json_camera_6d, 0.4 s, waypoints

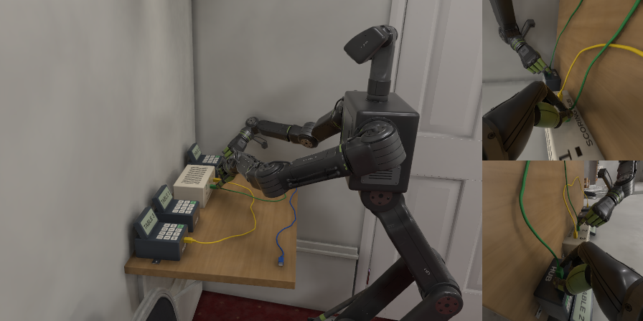R -73 15 1920, -71 64 29, -3 38 -92, 11, tips 15 29 125, 15 65 125, 7 43 74, -9 40 66, -21 39 59. L -92 94 1697, -67 60 43, -27 35 -90, 0, tips 24 -41 125, 17 -51 125, 6 -44 65, -10 -42 58, -22 -41 53. Base. Camera 757, 1 -93 -36
{"right": {"position": [-0.073, 0.015, 1.920], "rotation": [0.706, 0.662, 0.252, -0.029, 0.382, -0.924], "gripper": 0.011, "thumb": [0.015, 0.029, 0.125], "index": [0.015, 0.065, 0.125], "middle": [0.007, 0.043, 0.074], "ring": [-0.009, 0.040, 0.066], "little": [-0.021, 0.039, 0.059]}, "left": {"position": [-0.092, 0.094, 1.697], "rotation": [0.692, 0.718, 0.078, -0.266, 0.353, -0.897], "gripper": 0.000, "thumb": [0.024, -0.041, 0.125], "index": [0.017, -0.051, 0.125], "middle": [0.006, -0.044, 0.065], "ring": [-0.010, -0.042, 0.058], "little": [-0.022, -0.041, 0.053]}, "base": [0.000, 0.000, 0.000]}

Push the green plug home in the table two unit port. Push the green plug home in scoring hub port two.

{"right": {"position": [-0.076, 0.017, 1.921], "rotation": [0.707, 0.661, 0.251, -0.029, 0.382, -0.924], "gripper": 0.011, "thumb": [0.016, 0.028, 0.125], "index": [0.015, 0.066, 0.125], "middle": [0.007, 0.043, 0.074], "ring": [-0.010, 0.040, 0.066], "little": [-0.021, 0.039, 0.059]}, "left": {"position": [-0.098, 0.097, 1.695], "rotation": [0.682, 0.726, 0.087, -0.252, 0.345, -0.904], "gripper": 0.000, "thumb": [0.020, -0.068, 0.112], "index": [0.022, -0.022, 0.110], "middle": [0.006, -0.045, 0.063], "ring": [-0.010, -0.043, 0.056], "little": [-0.022, -0.041, 0.051]}, "base": [0.000, 0.000, 0.000]}
